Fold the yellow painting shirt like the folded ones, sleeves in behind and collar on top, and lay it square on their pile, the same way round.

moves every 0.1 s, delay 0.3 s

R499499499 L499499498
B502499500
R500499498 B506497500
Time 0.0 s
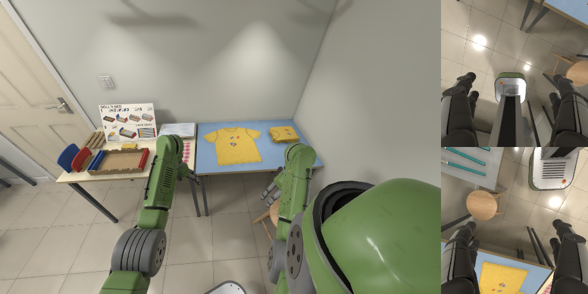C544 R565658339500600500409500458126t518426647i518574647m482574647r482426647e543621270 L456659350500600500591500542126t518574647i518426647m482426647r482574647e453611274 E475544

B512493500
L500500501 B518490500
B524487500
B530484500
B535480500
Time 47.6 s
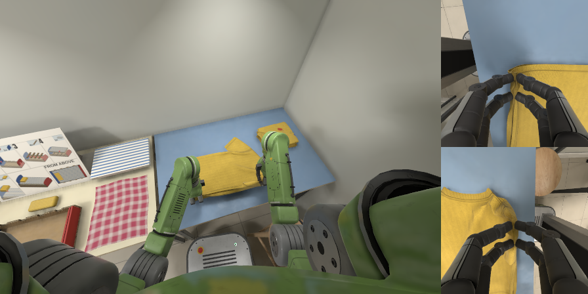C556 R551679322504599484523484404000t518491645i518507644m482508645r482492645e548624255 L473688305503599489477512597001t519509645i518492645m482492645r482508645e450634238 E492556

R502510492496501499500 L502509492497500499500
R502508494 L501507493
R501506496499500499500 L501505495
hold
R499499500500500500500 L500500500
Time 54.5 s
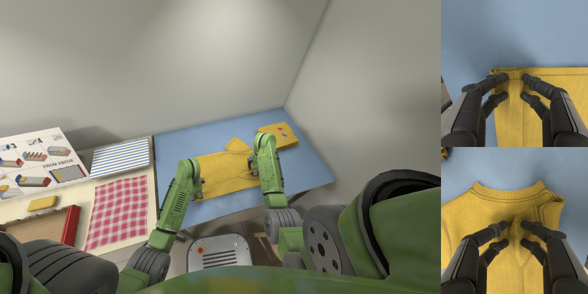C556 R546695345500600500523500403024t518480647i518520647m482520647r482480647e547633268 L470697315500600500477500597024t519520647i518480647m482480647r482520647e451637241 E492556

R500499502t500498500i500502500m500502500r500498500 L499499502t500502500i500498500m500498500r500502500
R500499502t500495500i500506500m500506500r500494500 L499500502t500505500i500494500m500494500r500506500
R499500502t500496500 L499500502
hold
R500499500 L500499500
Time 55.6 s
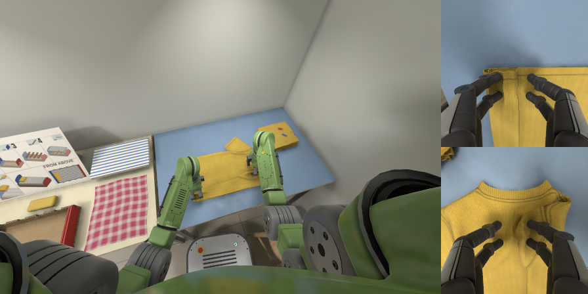C556 R545695347500600500523500403042t518471647i518529647m482529647r482471647e547633270 L470696317500600500477500597042t519529647i518471647m482471647r482529647e451636242 E492556

R498480503 L499482503
R497480505 L498481505
R495481511 L497482510
R492482517i500499500m500499500 L496483515i500501500m500501500r500499500
R489483525 L495483521
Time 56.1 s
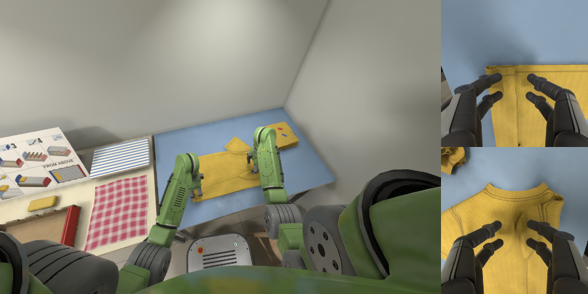C556 R544688348500600500523500403042t518471647i518529647m482529647r482471647e547630272 L470690318500600500477500597042t519529647i518471647m482471647r482529647e451635244 E492556

R487484529t500501500r500501500 L493484525t500499500
R487486532 L492486528
R486488533i500498500m500498500r500502500 L492488529t500498500i500501500m500502500r500498500
R486491532t500501500i500499500m500499500 L492489529t500499500m500501500r500499500
R487493530t500501500i500498500m500499500 L493491528t500498500i500502500m500502500r500498500
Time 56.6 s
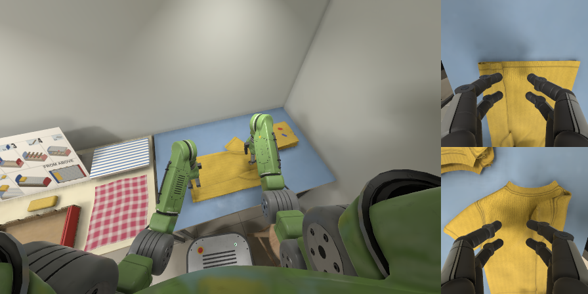C556 R540679360500600500523500403041t518472647i518528647m482528647r482471647e545625285 L467681329500600500477500597041t519528647i518471647m482472647r482529647e453631255 E492556

R487495529i500499500 L493493526t500499500i500501500m500501500r500499500
R486495528t500501500i500498500m500499500r500502500 L493494526i500501500
R487496527i500500499r500501500 L493495526i500501500
R487497527t500501500i500498500m500499500r500502500 L493495525m500501500r500499500
R487498526t500501500i500499500m500499500r500501500 L494496524i500501500
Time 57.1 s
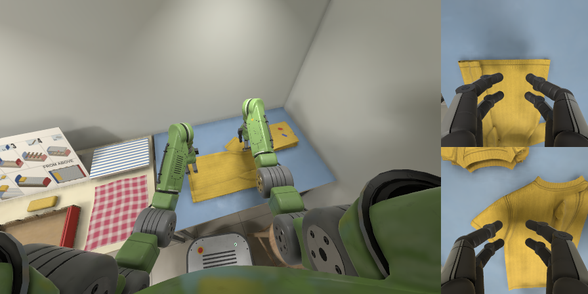C556 R532676376501600499523499403038t518473647i518526647m482527647r482473647e541618301 L463677343500600500477501597037t519526647i518473647m482473647r482527647e454626269 E492556

R488498524i500499500m500499500r500502500 L494497522t500499500i500501500m500502500r500498500
R490497520t500501500m500499500r500500499 L495498519i500501500m500501500r500499500
R492497515i500499500m500499500r500502500 L496498515t500499500i500501500m500502500r500498500
R495498510t500501500m500499500r500501500 L497498510t500499500i500501500m500501500r500499500
R497499506r500500501 L498499505
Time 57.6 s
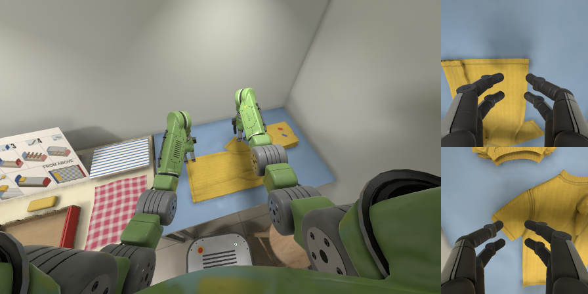C556 R526675390501600499523499403035t518474647i518525647m482526647r482475647e537608315 L460675356500600499477501597035t519526647i518474647m482475647r482525647e453622281 E492556

R498499502r500499500 L499499502
hold
hold
hold
R500501498 L500501498
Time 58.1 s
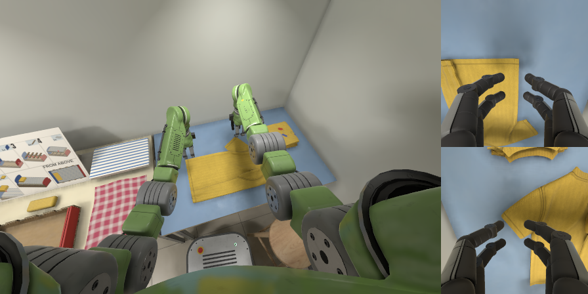C556 R524675395500600500523500403033t518475647i518524647m482525647r482476647e536605318 L459675361500600500477500597033t519525647i518475647m482476647r482524647e453620284 E492556

R500508498e500507501 L500508499e499507501
R500516498e500516501 L500517499e500517502
R500523498e500524501 L500524499e500525502
R500525499e500525502 L500525499e500526502
R500524499e500523502 L500524499e500524502
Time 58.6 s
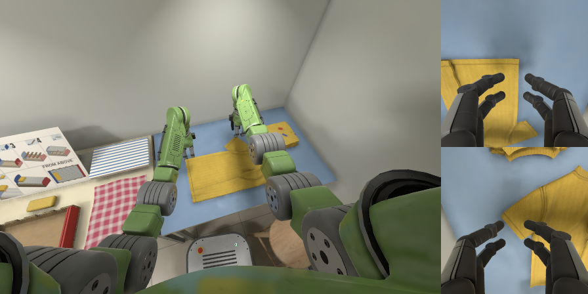C556 R524676395500600500523500403033t518475647i518524647m482525647r482475647e536605319 L459676361500600500477500597033t519524647i518475647m482476647r482524647e453621284 E492556

R500519499e500519502 L500519499e500520502
R500510498e500511501 L500510499e500512502
hold
hold
hold
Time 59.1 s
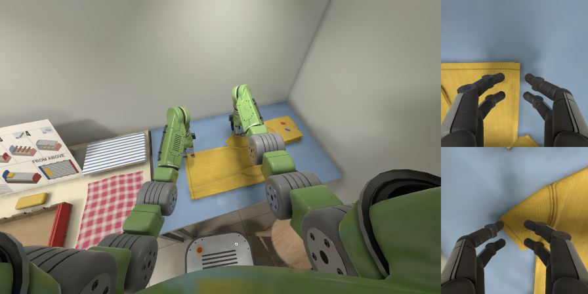C556 R524676395500600500523500403033t518475647i518524647m482525647r482475647e536606318 L459676361500600500477500597033t519524647i518475647m482476647r482524647e453621284 E492556

hold
hold
R500501499 L500502498
R500503498 L500504496
R500505498 L500506495
R500507498 L499507495
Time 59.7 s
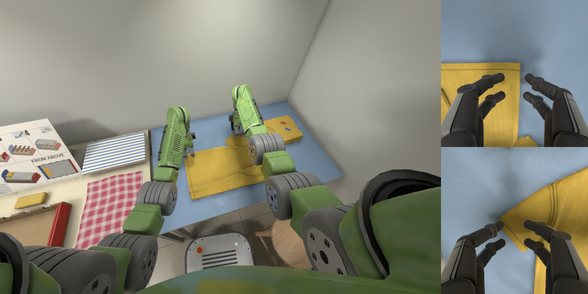C556 R524676395500600500523500403033t518475647i518524647m482525647r482475647e536606318 L459676361500600500477500597033t519524647i518475647m482476647r482524647e453621284 E492556

R500508498 L499508495
R500508497 L499509496
R500508498 L500509496
R500508498 L500508497
R500507498 L500507497
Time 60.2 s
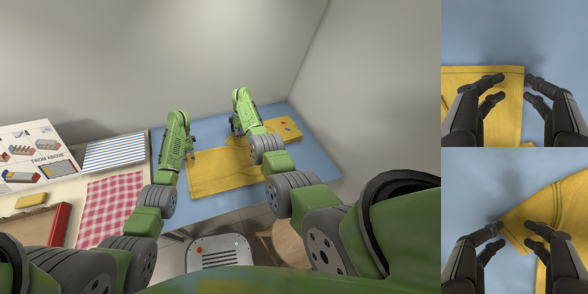C556 R524680394500600500523500403033t518475647i518524647m482525647r482475647e536606319 L459680359500600500477500597033t519524647i518475647m482476647r482524647e453624282 E492556

R500507498 L500507498
R500506498 L500506498
R500504498 L500504498
R500502498 L500502498m500499500
Ri500501500
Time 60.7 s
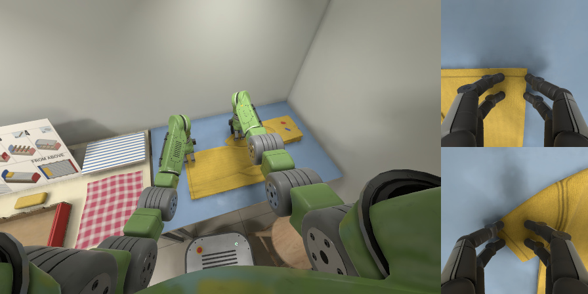C556 R524684394500600500523500403033t518475647i518524647m482525647r482475647e536607319 L459684358500600500477500597033t519524647i518475647m482476647r482524647e453625281 E492556

hold
hold
Rt500503499i500496499m500496499r500503499 L500502499t500497499i500502500m500502500r500496499
Rt500508498i500488497m500488497r500511497 Lt500494498i500508498m500508498r500491497
Rt500513496i500481494m500481494r500518494 Lt500491497i500513496m500513496r500486495
Rt500512496i500483494m500483494r500517494 Lt500493498i500511497m500511497r500489497
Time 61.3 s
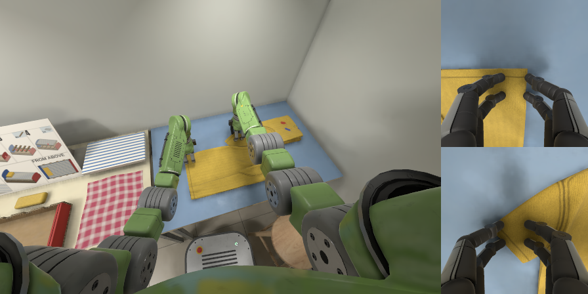C556 R524685395500600500523500403032t518476647i518524646m482524646r482476646e536606320 L459685358500600500477500597031t519524647i518476646m482477646r482524647e453625281 E492556

Rt500506498i500493498m500493498r500507498 Lt500497500i500504500m500504500r500496500
Rt500500501i500501502m500500502r500500502 Li500499502m500499502r500501502
Rt500498502i500504503m500503502r500497503 Lt500501501i500497502m500498502r500502502
Rt500498502i500505503m500503502 Lm500498501r500502501
Rt500498502i500504502m500504502r500497502 Lt500501501i500497501m500497501r500502501
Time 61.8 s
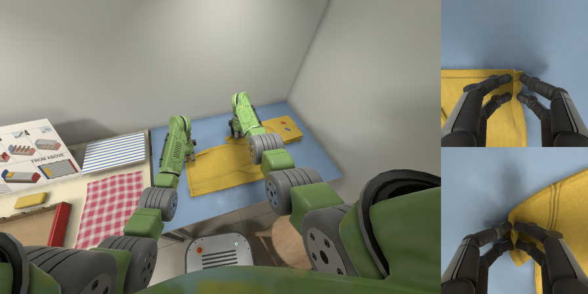C556 R524685394500600500523500403003t518488643i518508642m482509643r482490642e536607319 L459685358500600500477500597012t519516645i518487644m482487644r482513644e453625281 E492556

Rt500496502i500506502m500506502r500495502 Lt500502501i500495502m500495502r500504501
Rt500493501i500509502m500508502r500492502 Lt500504501i500493502m500493502r500506501
Rt500493501i500509502m500509502r500492502 Lt500504501i500493502m500493502r500506501
Rt500494501i500508502m500508502r500492501 Li500493502m500493502
Ri500507502r500494501 Lm500493501
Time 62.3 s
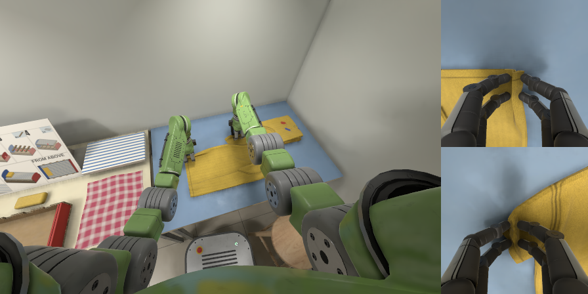C556 R524685395500600500523500403015t518484646i518515645m482515645r482485646e536607320 L459685358500600500477500597018t519518646i518484645m482485645r482517646e453625281 E492556

Rt500501500i500504501m500503501r500497500 Lt500499500m500496501r500499500
Rt500503499i500496499m500497499r500505499 Lm500497501r500499500
Rt500508497i500488496m500489496r500513496 Li500499501m500499501
Rt500512496i500482494m500482494r500519494 Lt500495499i500505499m500506499r500493498
Lt500492497i500511497m500511497r500488496
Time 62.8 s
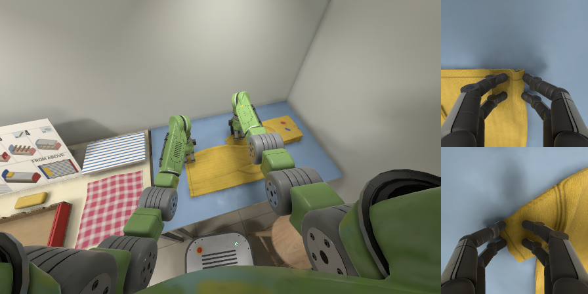C556 R524685395500600500523500403024t518480646i518520646m482520646r482479646e536606320 L459685358500600500477500597023t519520647i518481646m482480646r482520646e453625281 E492556

Rt500504500i500495499m500494499r500506499 Lt500494498i500509497m500509497r500491497
Rt500500501i500499501m500498500r500503500 Lt500494498i500509497m500508497r500492497
Rt500497501i500504502m500502501r500498501 Lt500498500i500503500m500503500r500498500
Rt500494502i500509503m500507502r500493502 Lt500500501i500499501m500499501r500501501
Rt500495502i500509503m500507503r500493503 Li500497502m500498502
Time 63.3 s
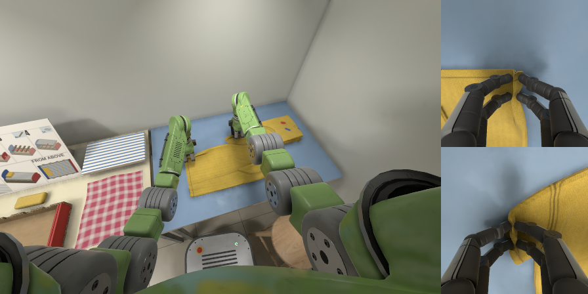C556 R524685394500600500523500403002t518489644i518507643m482509643r482491644e536607319 L459685358500600500477500597006t519512644i518490643m482489643r482510643e453625281 E492556

Rt500496502m500507503 Lt500502501i500497502m500497502r500502502
Rt500500501i500503502m500502502r500499501 Lt500503501i500495502m500495502r500505502
Rt500506498i500492497m500492497r500510496 Lt500499500i500501500m500501500r500499500
Rt500514494i500480492m500481492r500521491 Lt500494498i500506498m500507498r500493497
Rt500516493i500477489m500477489r500523489 Lt500492497i500510496m500510496r500489496
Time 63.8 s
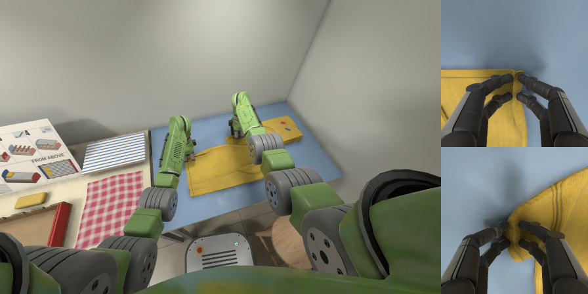C556 R524685395500600500523500403015t518484646i518515646m482515646r482485647e536606320 L459685358500600500477500597008t519513646i518489645m482488645r482512645e453625281 E492556

Rt500509497i500487495m500486494r500514494 Li500507498m500507498r500492498
Lt500496499m500506498
Ri500486494m500485494r500515494 Lt500494498i500509497m500509497r500490497
Rt500511495i500483492m500482492r500518492 Lt500491497i500512495m500513495r500487494
Rt500514493i500480489m500479489r500521489 Lt500486493i500519490m500520490r500480489
Rt500517491i500476486m500475486r500525486 Lt500483492i500523488m500523487r500477487
Rt500521488i500471481m500469481r500531481 Lt500479488i500528482m500529482r500471482
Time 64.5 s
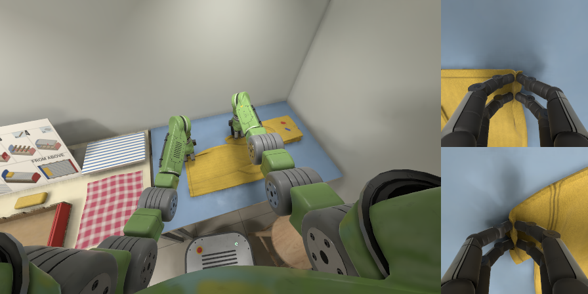C556 R524685394500600500523500403000t518491645i518507644m482509644r482492644e536607319 L459685358500600500477500597000t519509645i518493644m482492644r482508645e453625281 E492556

Rt500522488i500470481m500468480r500531480 Lt500478488i500530481m500530481r500469481
Lt500477487i500531480m500531480r500469480
Ri500469480
Rr500532480 Lr500468480
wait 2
R500498498 L500499499
R500495497 L500498498
R501491496 L500497498
R501488494 L500495497
R502484492 L501493496
R502482489 L501492495
R503480488 L501491495
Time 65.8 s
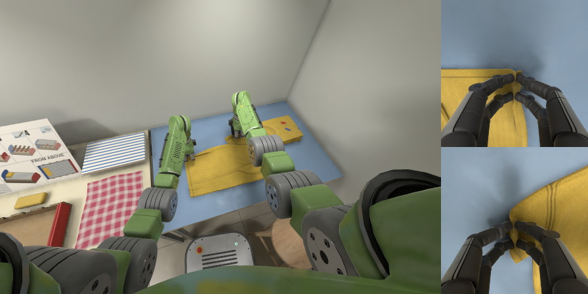C556 R524682393500600500523500403000t518491645i518507644m482509644r482492644e536608317 L459684357500600500477500597000t519509645i518493644m482492644r482508645e453625280 E492556

R503480486 L501491494
R503481485 L501492493
R504483483 L501493493
R505484482 L502494492
R505485480 L502493492
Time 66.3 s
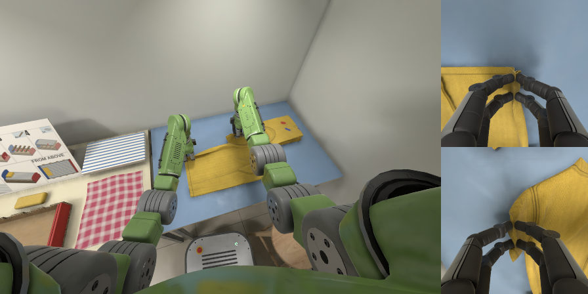C556 R525673387500600501523501403000t518491645i518507644m482509644r482492644e538612310 L459680355500600500477500597000t519509645i518493644m482492644r482508645e453625278 E492556

R505485478 L502495490
R505486476 L502495490
R505487475 L502496489
R506489474 L502495490
R506491474 L502497489
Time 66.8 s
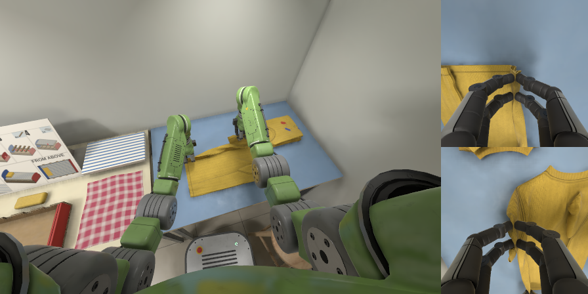C556 R528665377500600501523501403000t518491645i518507644m482509644r482492644e540615301 L460677351500600500477500597000t519509645i518493644m482492644r482508645e453626274 E492556

R506494474 L503497490
R506497475 L503499490
R506500475 L502499491
R506502475 L501500491
R506505475 L501501490
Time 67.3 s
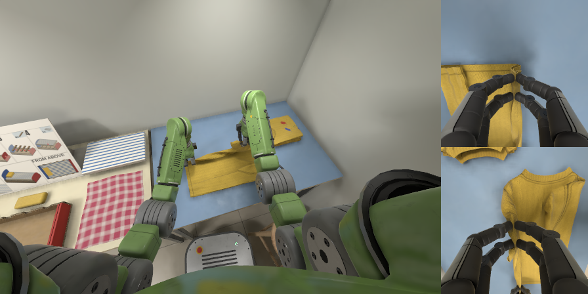C556 R531661364500600501523501403000t518491645i518507644m482509644r482492644e542618290 L462676346500600500477500597000t519509645i518493644m482492644r482508645e454627270 E492556

R505507475 L502501490
R505508475 L502502491
R505509476 L502502492
R505510478 L502502492
R505511480 L502503492
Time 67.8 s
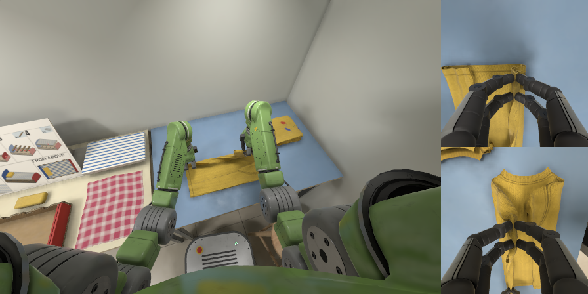C556 R534664352500600501523500403000t518491645i518507644m482509644r482492644e544622278 L463677342500600500477500597000t519509645i518493644m482492644r482508645e453628266 E492556

R505511481 L502503492
R504513482 L501504493
R503515484 L501504493
R503515487 L501505494
R503515489 L501505495
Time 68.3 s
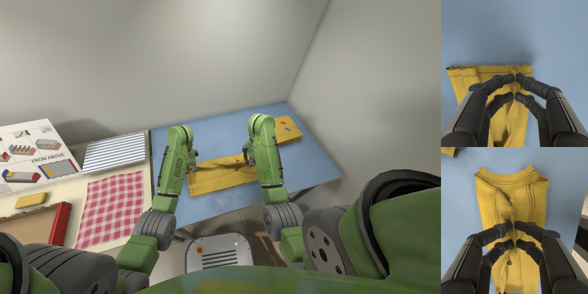C556 R537670342500600500523500403000t518491645i518507644m482509644r482492644e545626267 L464678338500600500477500597000t519509645i518493644m482492644r482508645e453630263 E492556

R502514491 L501504496
R502512493 L501503496
R501508495 L500502497
R500504497 L500502498
R500502498
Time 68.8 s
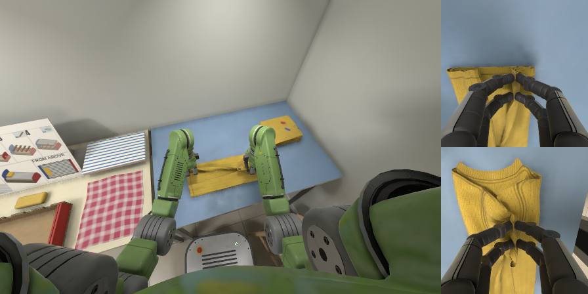C556 R538677337500600500523500403000t518491645i518507644m482509644r482492644e546630261 L464681336500600500477500597000t519509645i518493644m482492644r482508645e453631261 E492556

hold
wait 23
R500500498t500517491i500475486m500474486r500526485 L500500498t500479489i500529483m500529483r500471483
R500501497t500515493i500478488m500477488r500523488 L500501497t500489495i500515492m500516492r500484492
R500502497t500511495i500485492m500483492r500516492 L500501496t500501500i500499500m500499500r500501500
R500502497t500501500i500498499m500496499r500503499 L500501497t500506501i500493502m500493502r500507502
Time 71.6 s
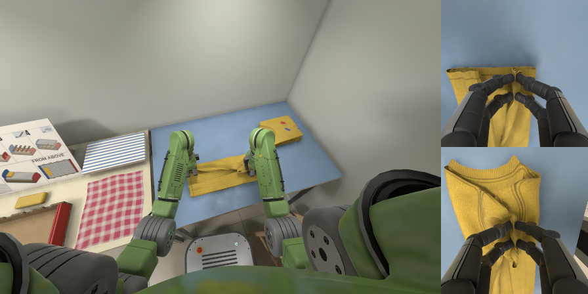C556 R538679336500600500523500403000t518491645i518507644m482509644r482492644e546630261 L464681336500600500477500597000t519509645i518493644m482492644r482508645e453631260 E492556

R500501497t500493502i500509502m500507502r500492502 L501500497t500509501i500489502m500490502r500511502
R500500497 L501500497t500506501i500491502m500492502r500508502
R501499497t500490501i500513502m500512501r500487501 L500499497t500506501i500493501m500493501r500507501
R501499497t500497500i500505501m500505500r500496500 L500500496t500503500m500497500r500503500
Rt500495500i500506500m500507500r500494500 Lt500505500i500495500m500495500r500504500
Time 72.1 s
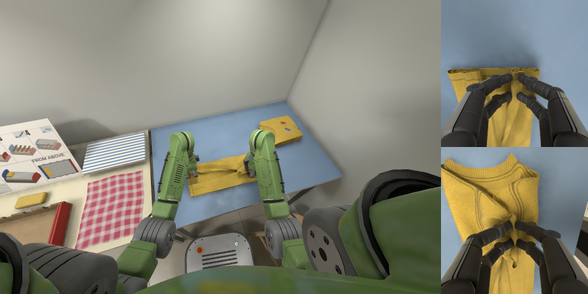C556 R538680335500600500523500403008t518487646i518511645m482511646r482489646e547631259 L465682335500600500477500597015t519516646i518485646m482485646r482515646e453632259 E492556

R500500497t500497500i500503500m500503500r500497500 L501500497t500502500i500498500m500498500r500502500
R500500497t500494500i500506500m500506500r500494500 L501499497t500505500i500495500m500495500r500505500
R500500497t500497500i500503500m500502500r500497500 L501499496t500502500i500497500m500497500r500503500
R500499497t500495500i500506500m500505500r500495500 L500499496t500505500i500495500m500494500r500506500
R501499497t500497500i500503500m500503500r500497500 L500500497t500502500i500498500m500497500r500503500
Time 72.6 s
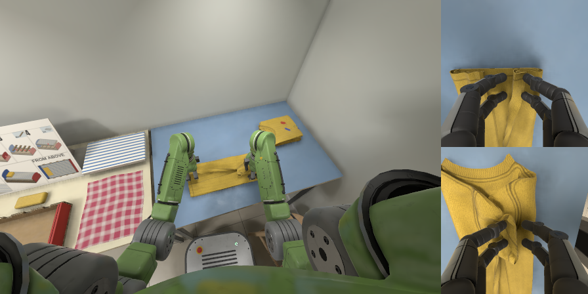C556 R538680334500600500523500403026t518479647i518521646m482521646r482479646e547631258 L465682334500600500477500597027t519522647i518479647m482479647r482521647e453632258 E492556

R501499497t500494500i500506500m500506500r500494500 L500500497t500505500i500495500m500495500r500506500
Rt500496500i500504500 L501500497t500504500
L501499497
Li500498500
hold
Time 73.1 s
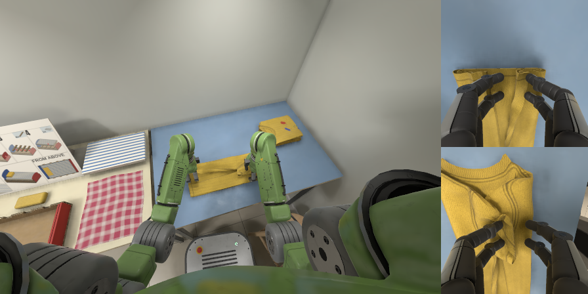C556 R539680333500600500523500403041t518471647i518528647m482528646r482472646e547631257 L465682332500600500477500597039t519528647i518473647m482472647r482528647e453632257 E492556

hold
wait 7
R500497499 L500497499
R500494498 L500494498
R500489498 L501490497
R500485497 L501486497
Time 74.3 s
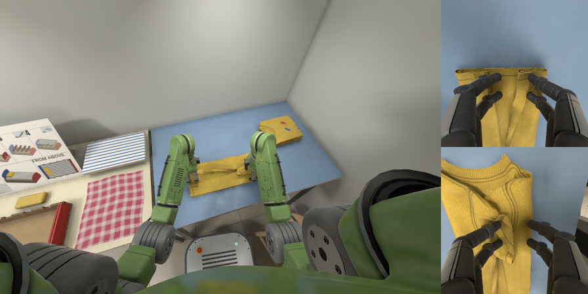C556 R539679333500600500523500403044t518470647i518530647m482530646r482470646e547631257 L465682332500600500477500597044t519530647i518470647m482470647r482530647e453632257 E492556

R500481498 L501483497
R500480498 L500482497
R498480499500501500500 L500481497
R496480500500503500500 L498481498
R493480500500505500500 L495481498
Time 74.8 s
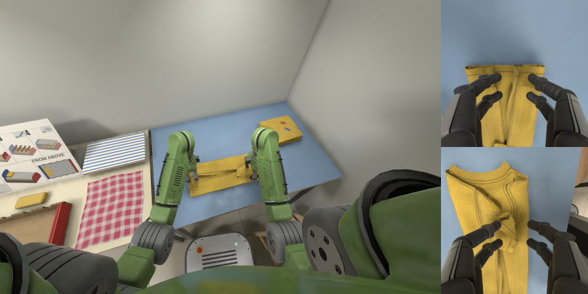C556 R539672332500600500523500403044t518470647i518530647m482530646r482470646e547627258 L466675331500600500477500597044t519530647i518470647m482470647r482530647e453630257 E492556

R490480500500506500500 L493481498
R489482500500506500500e498485504 L492483497e499495501
R489485500500506500500 L492486497
R491490500500505500500 L493490498
R494494500500504501500 L496494498
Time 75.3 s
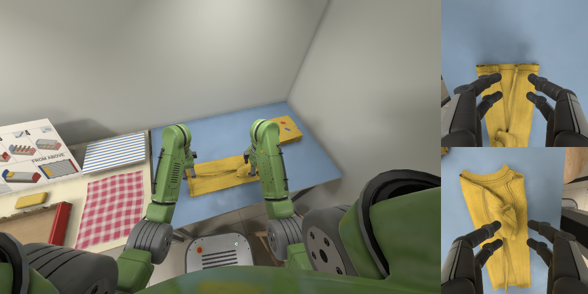C556 R535662333500600501515500401044t518470647i518530647m482530646r482470646e546622260 L463666330500600500477500597044t519530647i518470647m482470647r482530647e453626257 E492556

R497496500 L498496499
hold
hold
hold
R498500498500501500500r500501500 L499500499500501500500r500499500
